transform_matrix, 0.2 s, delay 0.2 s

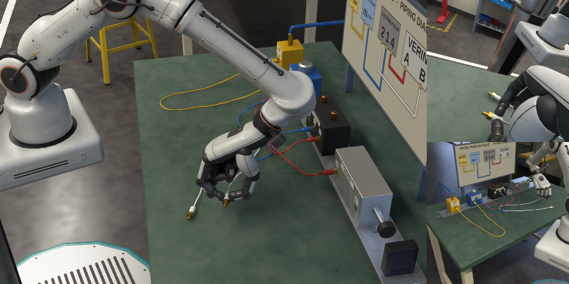R 381 -411 895, -12 -15 -98, -79 61 0, 0, tips 24 52 154, 27 79 157, 10 64 89, -14 60 80, -31 59 73. Base. Camera -41 -1322 1778, 32 75 -58, 91 -42 -4
matrix: -0.599 -0.792 -0.118 0.381 -0.778 0.610 -0.148 -0.411 0.189 0.003 -0.982 0.895; gripper: 0.000; thumb: 0.024 0.052 0.154; index: 0.027 0.079 0.157; middle: 0.010 0.064 0.089; ring: -0.014 0.060 0.080; little: -0.031 0.059 0.073
base: 0.000 0.000 0.000

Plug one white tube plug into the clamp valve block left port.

matrix: -0.413 -0.904 -0.112 0.413 -0.889 0.427 -0.168 -0.387 0.200 0.030 -0.979 1.003; thumb: 0.026 0.062 0.150; index: 0.028 0.070 0.152; little: -0.030 0.059 0.073
